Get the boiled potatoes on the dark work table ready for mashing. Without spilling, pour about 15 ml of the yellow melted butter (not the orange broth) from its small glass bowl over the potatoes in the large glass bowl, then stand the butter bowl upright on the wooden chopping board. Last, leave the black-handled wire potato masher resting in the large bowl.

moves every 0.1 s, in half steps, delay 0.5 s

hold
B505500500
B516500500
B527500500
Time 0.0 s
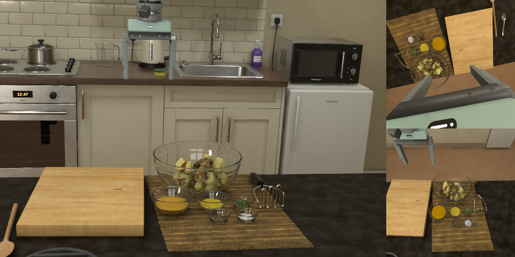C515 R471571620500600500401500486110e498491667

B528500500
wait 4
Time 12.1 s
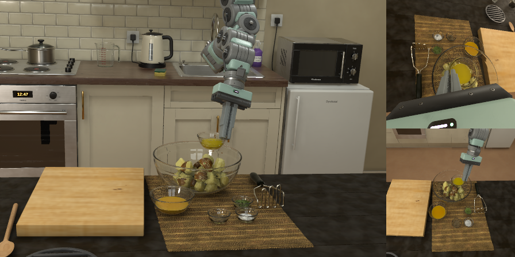C515 R525617639485585450408470476005e522567726

hold
hold
R502498502502500498500
R502498502505500495500
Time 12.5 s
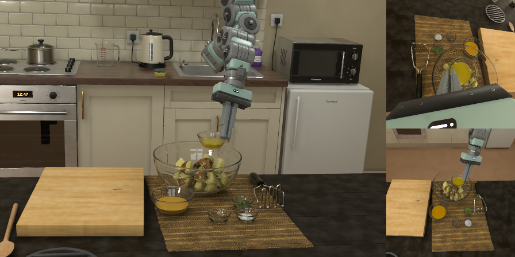C515 R526616638485585450408470476005e522567726

R502496502507498491500
R504492501508498485500
R502490502508500476500
R500488500509500470500
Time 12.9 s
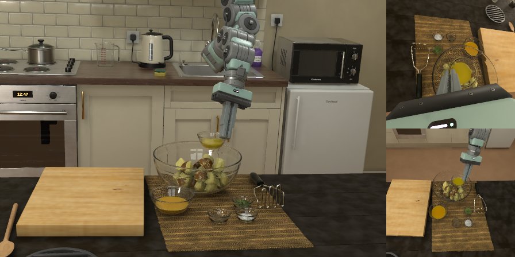C515 R526616638485586450408470476005e522567726

R496488501509500468500
R498486498507500466500
R495488497507500466500
R494488499507500468500
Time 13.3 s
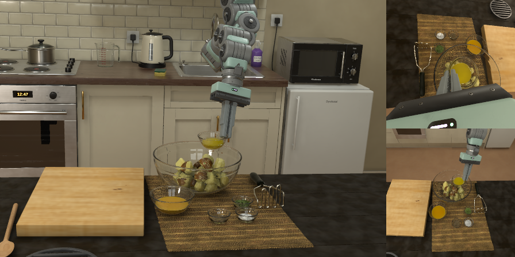C515 R526615638494589455406480474005e519565723

R496486499505500471500
R494490499506500475500
R492492499505500479500
R494490499505500481500
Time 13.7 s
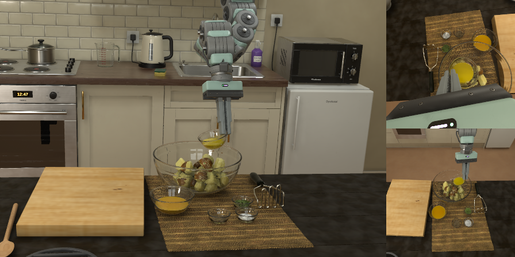C515 R526613638515591460404504473005e512562720

R494490499505500481500
R493490497503500483500
R494492499503500483500
R494490499502500486500
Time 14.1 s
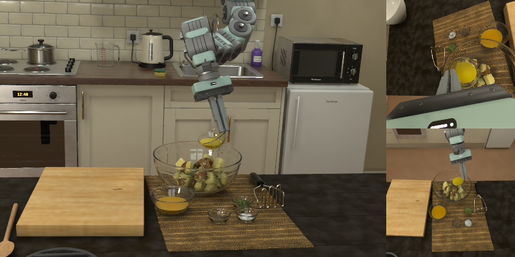C515 R525611638533587464407525474005e506559717

R496494499502500489500
R498498500503500491500
hold
R498496498
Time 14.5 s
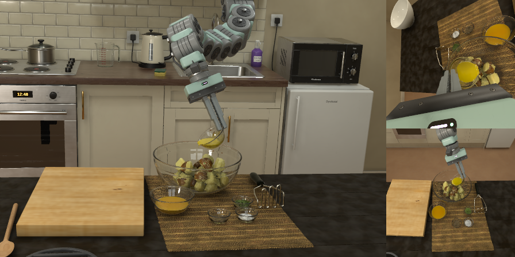C515 R523609638545583467411538475005e502557714

hold
hold
hold
R502500500498500502500
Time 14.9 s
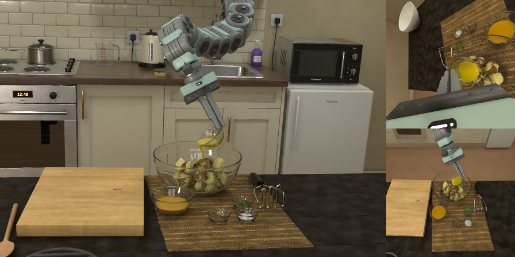C515 R523608638551580468414546476005e500555713

R504504499497500509500
R506506501497500517500
R509510503496500523500
R509514503495500529500
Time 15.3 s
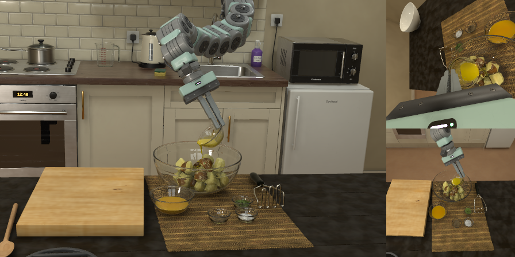C515 R523608638551580468414545475005e500555713

R510510500491500532500
R509512503491500534500
R509514505493500534500
R506512501493500534500
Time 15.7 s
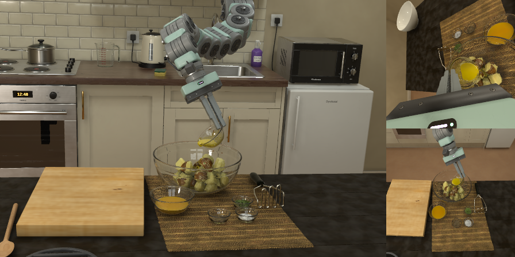C515 R523609638544583467411538475005e503557715

R502512502493500534500
R504508499491500534500
R504510501493500530500
R502508502494500525500
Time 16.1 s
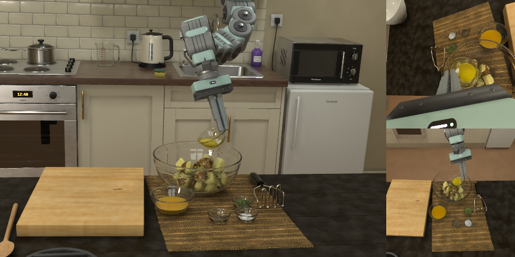C515 R525611638524589462405514473005e510561719

R500502498495500519500
R502502498498500512500
hold
hold
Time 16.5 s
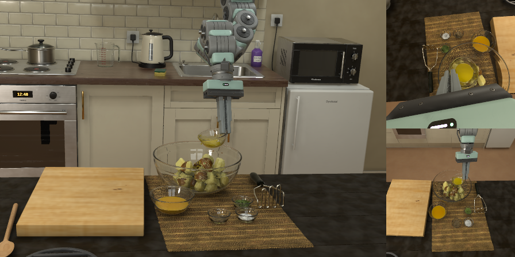C515 R526614638502590457404490473005e518564722

hold
hold
hold
hold
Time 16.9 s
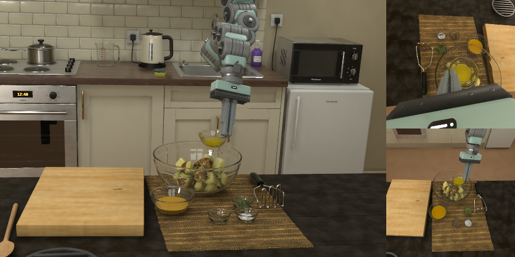C515 R527615638492589455406478473005e522565723

hold
hold
hold
hold
